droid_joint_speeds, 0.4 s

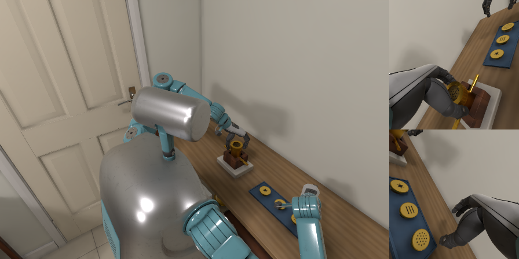R joints 35 61 -17 132 46 -68 23, 518 -273 937, 33 -2 -95, 87 39 29, 65, tips 15 7 125, 21 87 126, 4 87 125. L joints 131 42 -118 119 -107 48 -122, 515 114 954, 1 0 -100, -87 49 -1, 63, tips 15 -7 124, 21 -86 126, 4 -86 126. Torso joints 218. Base. Camera -109 -479 1676, 44 68 -59, 83 -56 -3

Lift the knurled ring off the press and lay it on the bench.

[0.00, 0.00, 0.00, 0.00, 0.00, 0.00, 0.00, 0.33, 0.000, 0.000, 0.000, 0.000, 0.000, 0.000, 0.000, 0.000, 0.000, 0.01, -0.02, 0.00, 0.01, -0.02, 0.05, 0.08, 0.60, -0.001, -0.023, 0.000, -0.001, 0.021, 0.000, 0.000, 0.019, -0.001, 0.000, 0.000, 0.000, 0.000]
